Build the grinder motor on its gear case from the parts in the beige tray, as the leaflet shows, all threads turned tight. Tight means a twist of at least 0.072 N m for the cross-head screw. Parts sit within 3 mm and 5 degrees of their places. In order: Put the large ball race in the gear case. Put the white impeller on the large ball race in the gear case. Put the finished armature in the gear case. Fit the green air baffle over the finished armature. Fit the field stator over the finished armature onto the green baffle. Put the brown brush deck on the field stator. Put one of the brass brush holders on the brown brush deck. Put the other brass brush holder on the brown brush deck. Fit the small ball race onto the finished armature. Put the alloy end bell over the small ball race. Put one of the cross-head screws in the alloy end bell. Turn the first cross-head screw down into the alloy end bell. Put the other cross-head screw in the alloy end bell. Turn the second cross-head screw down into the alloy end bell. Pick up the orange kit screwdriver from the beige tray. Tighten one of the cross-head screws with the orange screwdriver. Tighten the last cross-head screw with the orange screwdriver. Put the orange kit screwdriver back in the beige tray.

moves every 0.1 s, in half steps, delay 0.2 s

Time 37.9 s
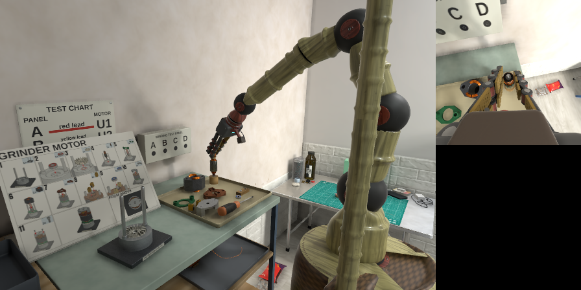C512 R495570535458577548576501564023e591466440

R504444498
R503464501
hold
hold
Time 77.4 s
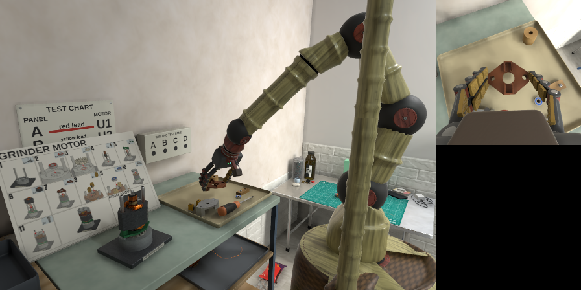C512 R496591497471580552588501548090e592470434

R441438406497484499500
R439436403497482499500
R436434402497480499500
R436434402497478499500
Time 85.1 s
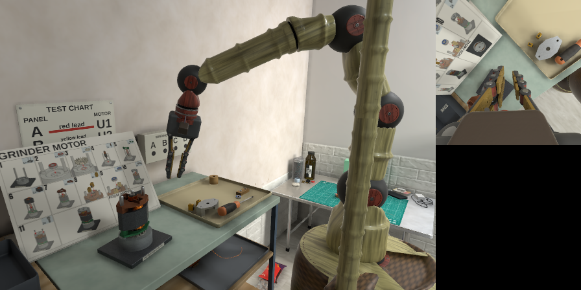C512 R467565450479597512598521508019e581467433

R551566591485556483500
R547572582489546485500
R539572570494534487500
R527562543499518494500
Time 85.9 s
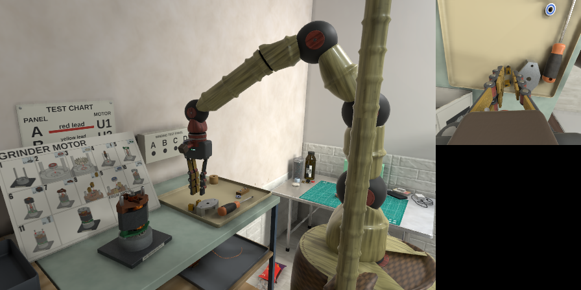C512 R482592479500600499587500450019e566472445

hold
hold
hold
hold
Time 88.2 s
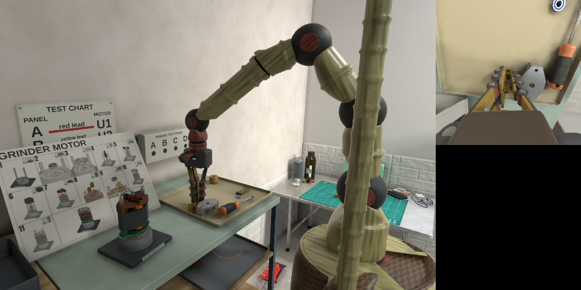C512 R481599479499600500587501451012e564474446

R503458501
R503474501
hold
hold
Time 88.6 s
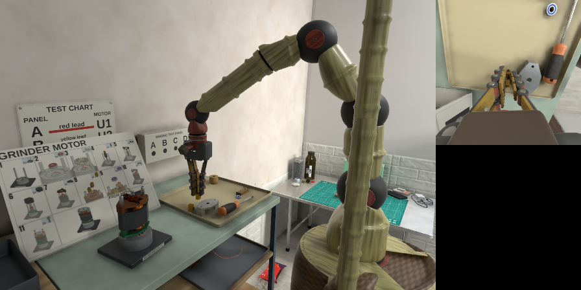C512 R481591479499600500587501451012e567472445

hold
hold
hold
R493484481500492500500
R481470458500480500500
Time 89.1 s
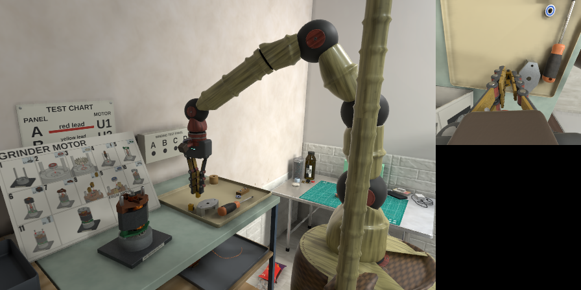C512 R481590479499600500587501451012e567472445

R466454432500464500500
R457446417498450501500
R454442411498440501500
R456444415498436501500
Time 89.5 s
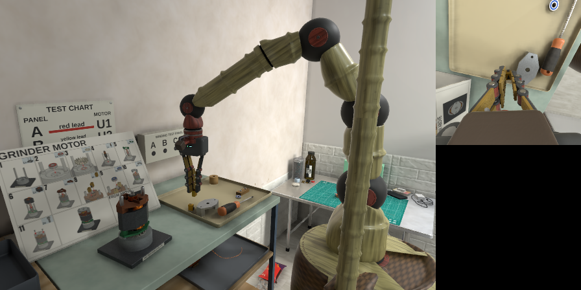C512 R477585471500600501593501463012e567471442

R459446418497434499500
R461450421497434499500
R461450421498434501500
R461450421498434501500
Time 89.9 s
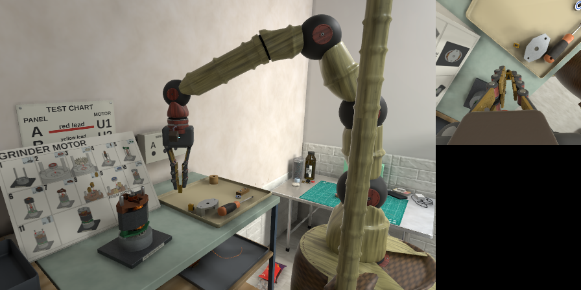C512 R468574453500600500600500507012e565470437

R460448419498434501500
R459446418498434501500
R457444412500438500500
R456446410500444500500
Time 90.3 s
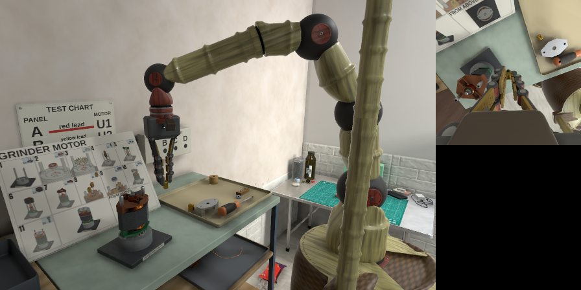C512 R460565439499600500588500548012e561471432

R462470423498456501500
R472498445498472501500
R486524471498486501500
R498534490
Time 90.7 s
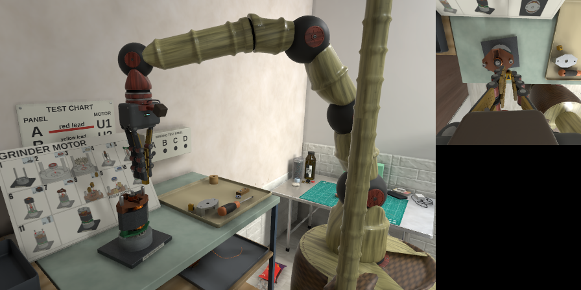C512 R450554419500600501557500582012e553474427

R504524500
hold
hold
hold
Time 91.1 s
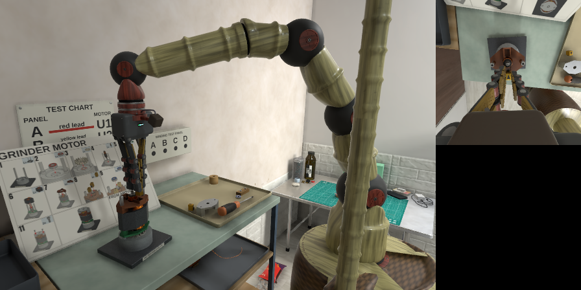C512 R447561415500600500552500586012e551475425

R502498499
hold
hold
hold
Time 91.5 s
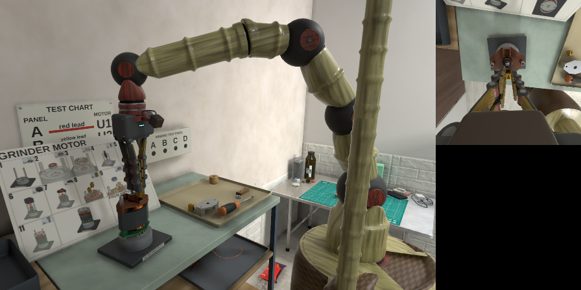C512 R447561415499600500552500585012e551475425

hold
R504498498
R502502499
R502504499
R502504499
R504504498
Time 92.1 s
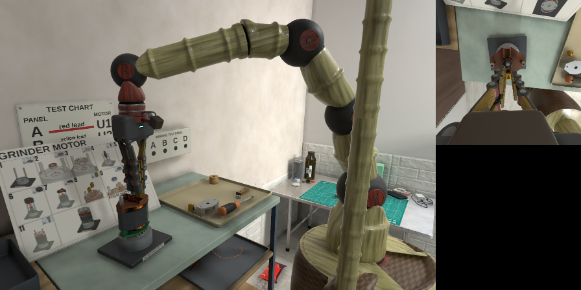C512 R447561415500600500552500585012e551475425

R504506498
R503506501
R503506501
R504506500
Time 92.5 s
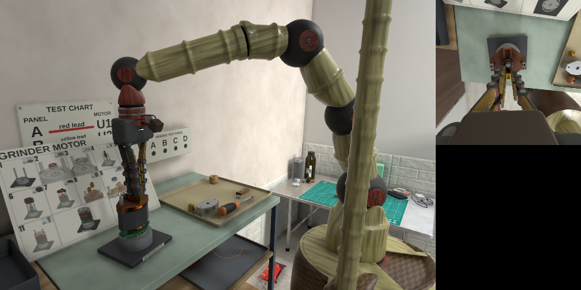C512 R447563415499600500552500585012e550476425

R504506500
hold
hold
hold
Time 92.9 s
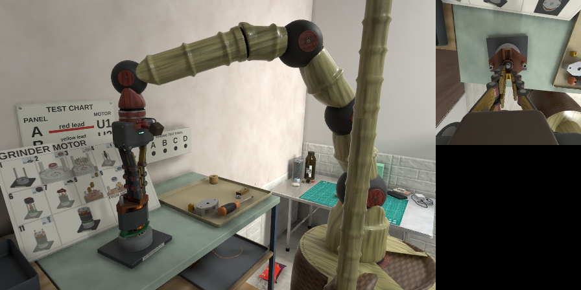C512 R447565415499600500552500585012e550476425

hold
hold
R504496498500500500510
R504496498500500500508
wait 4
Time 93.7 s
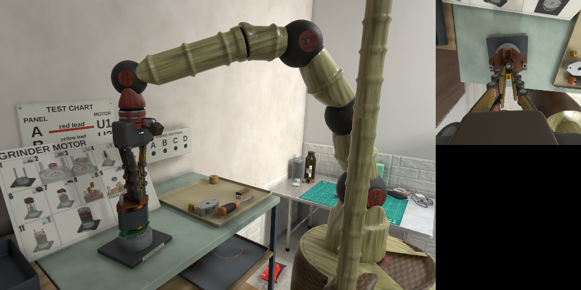C512 R447565415500600500552500585013e550476425

hold
R503496501
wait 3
R504474500
R505448502500500500503
R510424513501498502500
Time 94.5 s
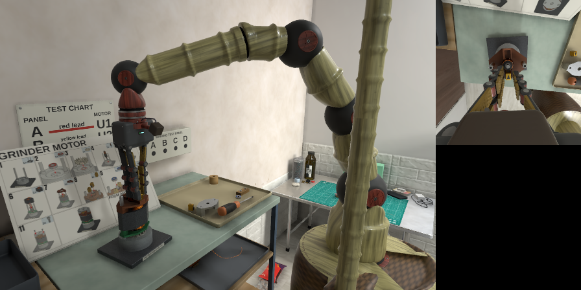C512 R447565415500600500552500585020e550476425

R517420527
R525444544500496500500
R532484558499494498500
R538526573499490498500
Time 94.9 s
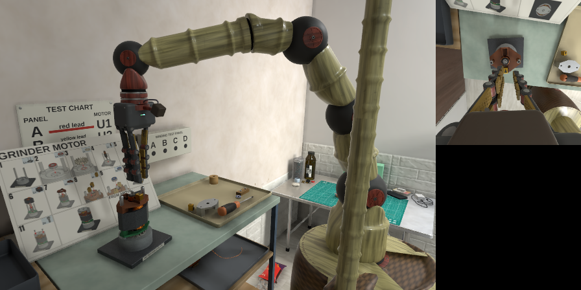C512 R449552417499600500551501586022e554473426

R544554585500488500500
R549566592500488500500
R550568593502488499500
R550568593502486499500
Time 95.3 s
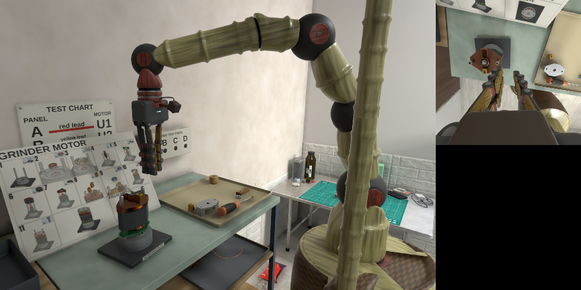C512 R456556432499600499545501589023e560471431

R548568593502486499500
R548568593503488501500
R549570592503490501500
R544572581502492499500
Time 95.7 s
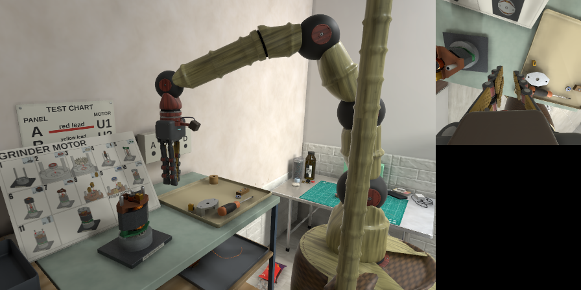C512 R466571452500600499537501593023e564471437

R537570564502494499500
R521562536
R509544515
R504522500
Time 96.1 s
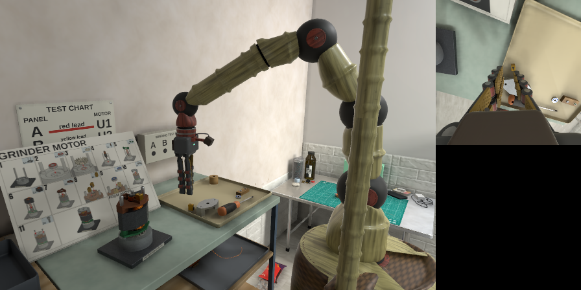C512 R473585467500600499532501595023e564472442

R502506499
R502496499
hold
hold
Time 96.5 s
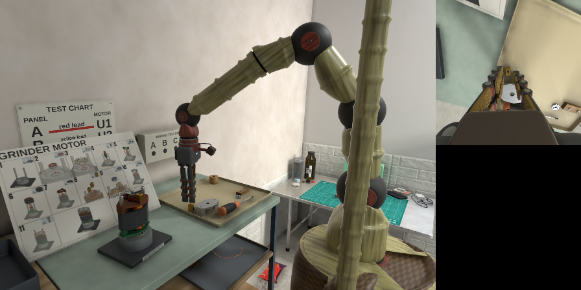C512 R475593470500600500531500595023e562473443

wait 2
R502510499498498501500
R502522499
R502526499
R502518499
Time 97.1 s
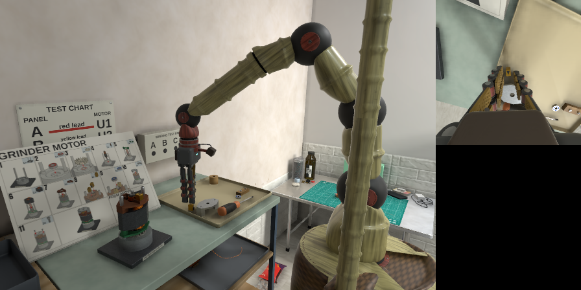C512 R475594470499600500530500595023e562474443

R504510498
R504502500501500502500
hold
R504496500500500500484
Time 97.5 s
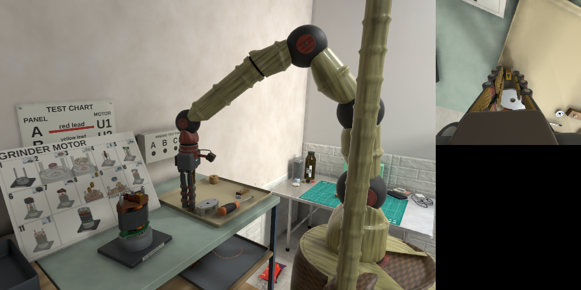C512 R475599470499600499530501595023e560475444

hold
hold
R502496499
R502496499
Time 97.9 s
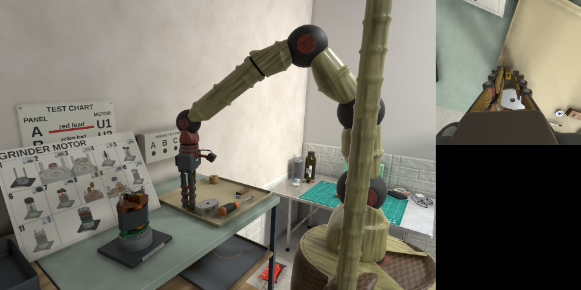C512 R475599470499600500530501595019e560475444

hold
R502494499
R503478501
R503462501
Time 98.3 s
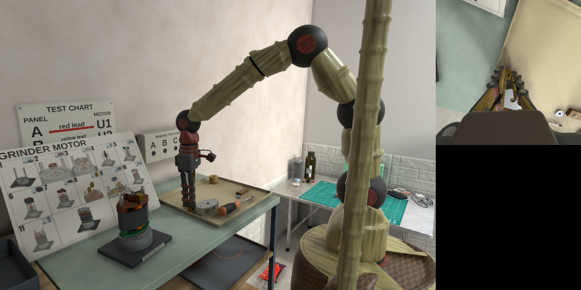C512 R475599470499600500530501595012e560475444

R503454501
R504458498
R502472499
hold
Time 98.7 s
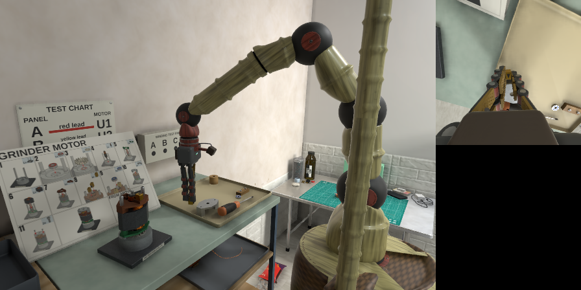C512 R475592470499600500530501595011e563473443

hold
hold
hold
R493482486501502502500
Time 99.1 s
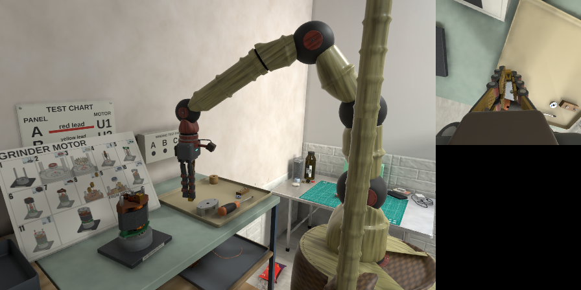C512 R475590470499600500530501595011e564473443

R479466470501504502500
R464444451500504500500
R455432437499506498500
R446420428500510500500
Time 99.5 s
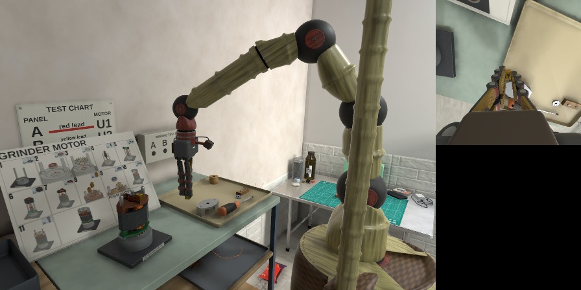C512 R472586466499600500532500595011e564472441

R444420422498512501500
R444418422498512501500
R444418422498512501500
R444418422498512501500
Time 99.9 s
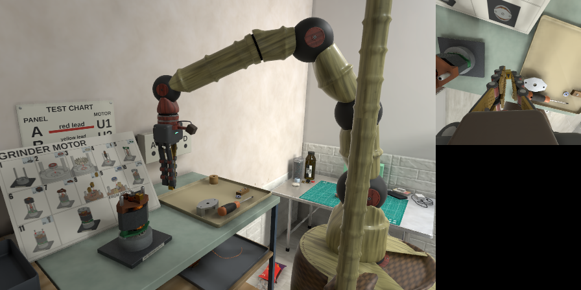C512 R460570451499600500538500592011e561472437

R444418422498512501500
R447422425498512501500
R450430431499510503500
R459460440499508503500
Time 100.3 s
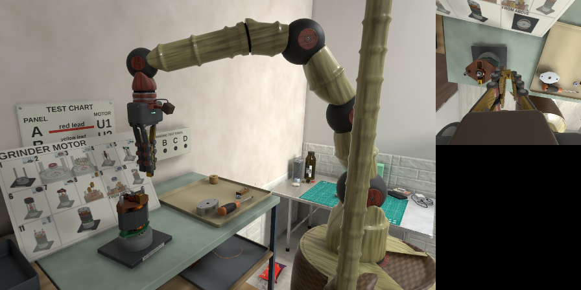C512 R448553435499600500546500589011e554474433

R466494450498506501500
R475538465500504500500
R483564477500504500500
R495566489
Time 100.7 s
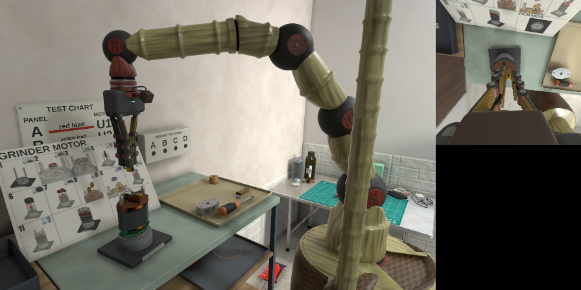C512 R439548423499600500551501586011e545477428

R501546497
R505520502
R505504502
hold
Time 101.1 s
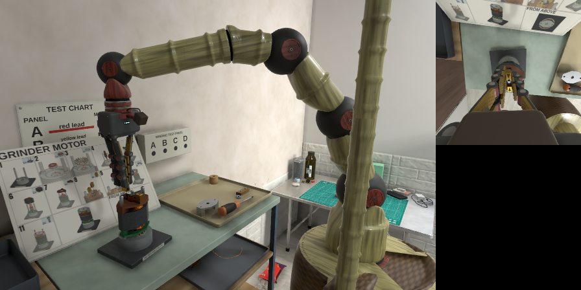C512 R437560421499600500552500585011e542480427

hold
hold
hold
hold
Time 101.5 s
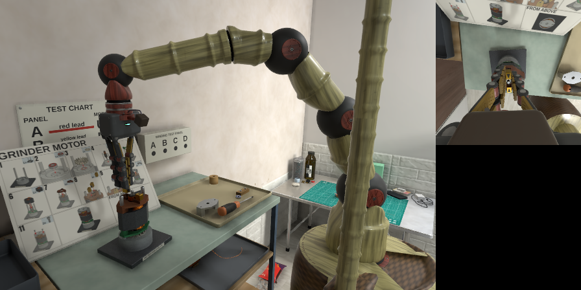C512 R437561421499600500552501585011e542480427

R504498498
R502500499
R502502499
R503504501
R504506500
R504506500
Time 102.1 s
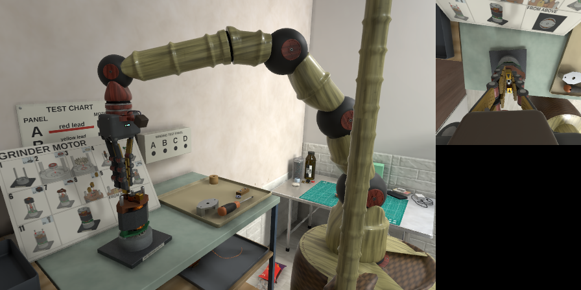C512 R437561421499600500552501585011e542480427

R504504500
R504504500
R502506499
R502508499
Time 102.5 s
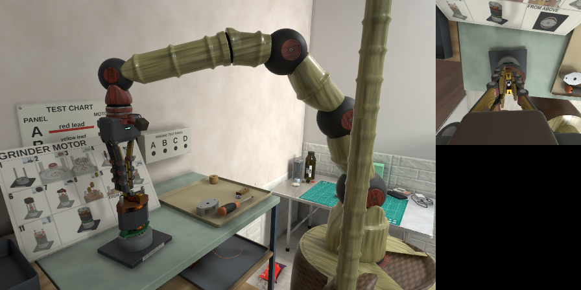C512 R437563421499600500552501585011e542480427

hold
R504500500
hold
hold
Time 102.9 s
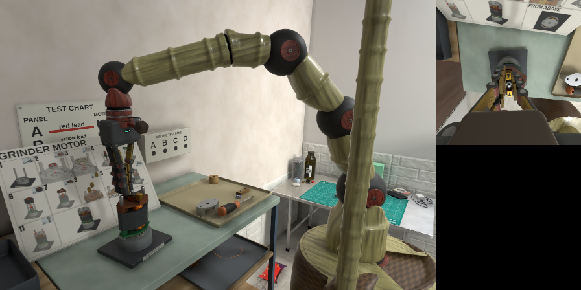C512 R437565421499600500552501585011e541481427

R504498500
R504496500500498500510
R503496501500498500508
R503496501500500500500
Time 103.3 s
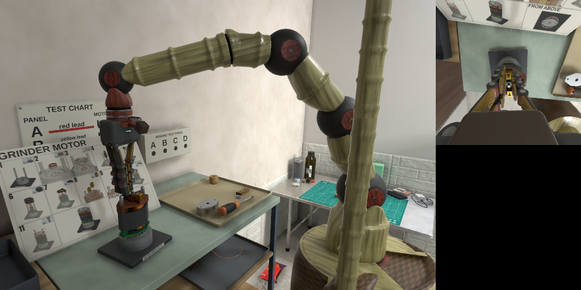C512 R437565421499600500552501585011e541481427

hold
hold
hold
R504496498
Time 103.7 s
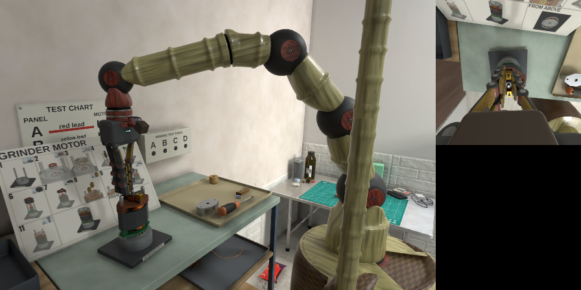C512 R437565421499600500552501586013e541481427

hold
hold
hold
R505472502
R509452505500500500512
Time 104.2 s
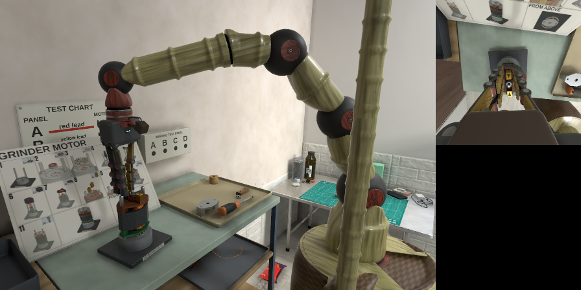C512 R437565421499600500552501586020e541481427

R525448519500504500500
R544470537500508500500
R567498559500514500500
R586522575500520500500
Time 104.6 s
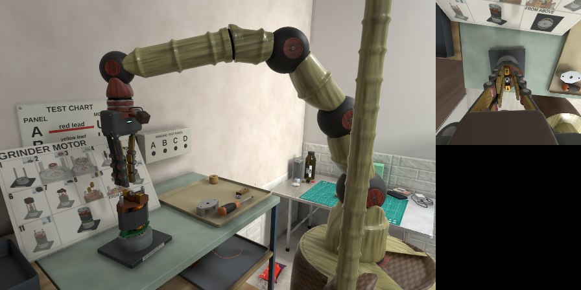C512 R438559421499600500552501586020e544479428

R594534584500524500500
R597536585500528500500
R597536585500532500500
R596536588502534499500
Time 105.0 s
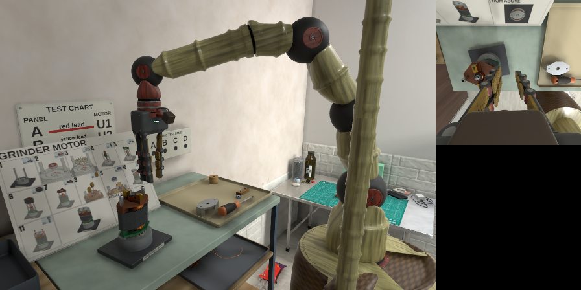C512 R455562437499600499563501577032e558472433

R596536588501534497500
R595538586501534497500
R597538585502534499500
R598536587502534499500
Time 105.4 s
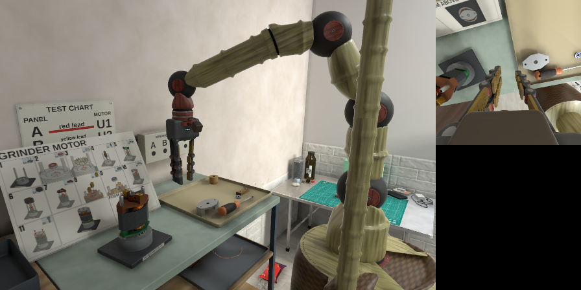C512 R475570455498600499580502560032e573468436

R598536587502532499500
R596536588501530497500
R596538588501528497500
R594538584502526499500
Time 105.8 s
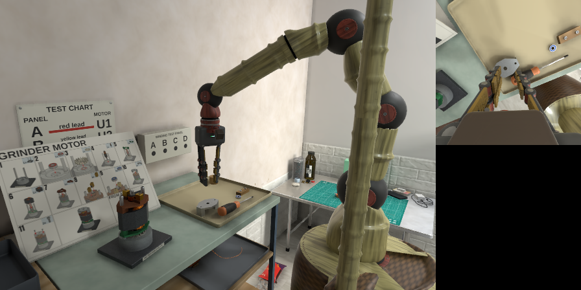C512 R494579473498600499592502539032e584467438

R588544574502520499500
R571548562504516498500
R543550540
R519544518
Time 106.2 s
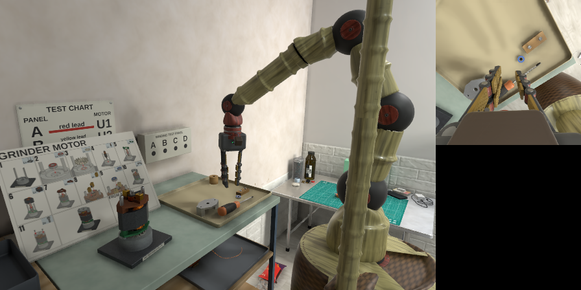C512 R513588490498600498598503521032e589467439

R504524505
Re484494512
R502496499500500500500
hold
